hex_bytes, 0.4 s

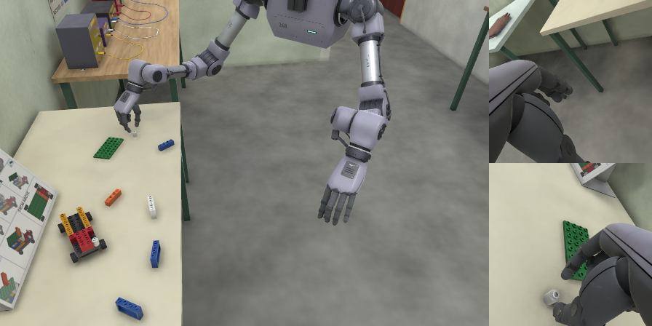R -447 801 1237, 0 100 0, -59 0 -81, 16, tips 14 24 124, 22 68 126, 5 43 74, -11 40 66, -27 38 59. L 241 712 717, 0 100 0, 59 0 81, 96, tips 15 12 123, 26 -105 124, 5 -106 125, -16 -106 122, -40 -102 103. Base. Camera 846, 0 62 78, 100 0 0

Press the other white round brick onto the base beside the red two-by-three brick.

7FE7FB8A1800800800DA080C81D8008047DA7F4800800800800800800800800800800800800800800800000800800800800800800800800800800800800800800800800800800
